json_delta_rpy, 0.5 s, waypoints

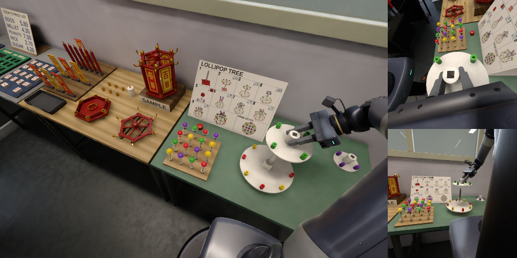R 463 30 254, -17 68 -71, 97 25 0, 33. Base. Camera 8 185 757, 55 26 -80, 42 -91 0

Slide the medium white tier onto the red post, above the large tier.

{"arm": {"position": {"x": -14.4, "y": 16.2, "z": -13.2}, "rotation": {"roll": 0.4, "pitch": 0.2, "yaw": 1.4}, "grip": 0.20}, "base": {"forward": 0.1, "left": 0.1, "turn_left": 0.0}}
